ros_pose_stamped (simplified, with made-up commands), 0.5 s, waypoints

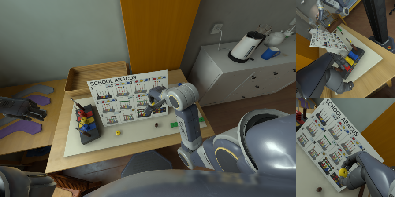R 359 -100 216, 1 0 -100, 95 30 1, 22, tips 15 27 124, 24 64 125, 7 65 125, -11 43 56, -22 42 50. L 399 472 205, 0 0 -100, 11 99 0, 46, tips 15 -16 124, 24 -77 125, 6 -77 125, -10 -40 66, -22 -39 60. Base. Head -11 57. Camera 101 -12 689, 53 -11 -84, -20 -98 0
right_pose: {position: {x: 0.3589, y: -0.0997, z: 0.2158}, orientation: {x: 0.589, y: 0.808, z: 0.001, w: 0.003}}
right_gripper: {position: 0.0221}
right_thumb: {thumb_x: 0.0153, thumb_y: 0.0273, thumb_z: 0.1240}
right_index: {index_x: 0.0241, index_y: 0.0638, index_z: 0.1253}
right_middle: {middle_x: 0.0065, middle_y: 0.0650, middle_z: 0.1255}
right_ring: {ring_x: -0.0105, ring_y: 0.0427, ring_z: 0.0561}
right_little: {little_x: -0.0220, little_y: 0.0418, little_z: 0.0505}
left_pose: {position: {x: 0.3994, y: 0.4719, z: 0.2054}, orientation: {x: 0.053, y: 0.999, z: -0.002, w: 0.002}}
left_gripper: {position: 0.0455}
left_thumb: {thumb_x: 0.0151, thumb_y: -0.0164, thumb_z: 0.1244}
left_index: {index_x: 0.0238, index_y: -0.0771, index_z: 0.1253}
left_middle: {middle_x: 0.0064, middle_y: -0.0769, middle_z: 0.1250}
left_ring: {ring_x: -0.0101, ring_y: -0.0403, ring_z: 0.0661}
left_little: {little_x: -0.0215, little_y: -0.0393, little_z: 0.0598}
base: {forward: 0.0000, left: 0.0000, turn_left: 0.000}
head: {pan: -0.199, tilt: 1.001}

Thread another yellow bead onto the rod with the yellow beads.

right_pose: {position: {x: 0.3723, y: 0.0239, z: 0.2177}, orientation: {x: 0.526, y: 0.850, z: 0.000, w: 0.000}}
right_gripper: {position: 0.0071}
right_thumb: {thumb_x: 0.0164, thumb_y: 0.0424, thumb_z: 0.1201}
right_index: {index_x: 0.0229, index_y: 0.0569, index_z: 0.1234}
right_middle: {middle_x: 0.0059, middle_y: 0.0576, middle_z: 0.1230}
right_ring: {ring_x: -0.0103, ring_y: 0.0425, ring_z: 0.0563}
right_little: {little_x: -0.0213, little_y: 0.0410, little_z: 0.0509}
left_pose: {position: {x: 0.3993, y: 0.4718, z: 0.2055}, orientation: {x: 0.053, y: 0.999, z: -0.002, w: 0.002}}
left_gripper: {position: 0.0451}
left_thumb: {thumb_x: 0.0152, thumb_y: -0.0166, thumb_z: 0.1244}
left_index: {index_x: 0.0238, index_y: -0.0769, index_z: 0.1251}
left_middle: {middle_x: 0.0063, middle_y: -0.0762, middle_z: 0.1249}
left_ring: {ring_x: -0.0102, ring_y: -0.0400, ring_z: 0.0656}
left_little: {little_x: -0.0211, little_y: -0.0394, little_z: 0.0591}
head: {pan: -0.202, tilt: 1.001}
